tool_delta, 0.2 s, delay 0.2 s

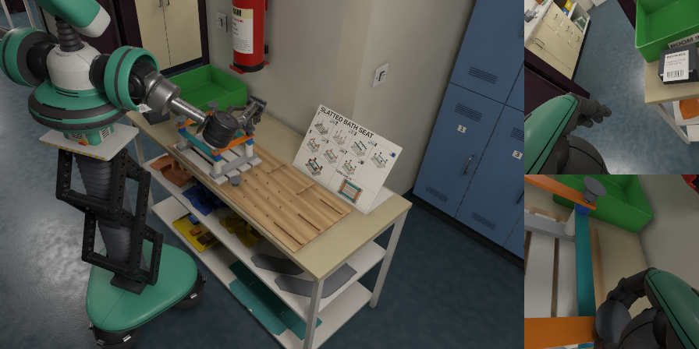R -40 1046 1524, 0 100 -1, -18 1 98, 28, tips 15 25 124, 24 68 125, 6 67 124, -10 41 57, -22 40 52. L -823 889 1699, 0 100 -1, -34 0 -94, 96, tips 15 12 123, 21 -106 124, 4 -106 125, -13 -107 122, -28 -104 102. Base. Camera 1220, 1 65 76, 100 -2 0

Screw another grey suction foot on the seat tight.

R500502500500501584485t501517496i499492498m500495498r500501499l500501499 L500499500 B500500500
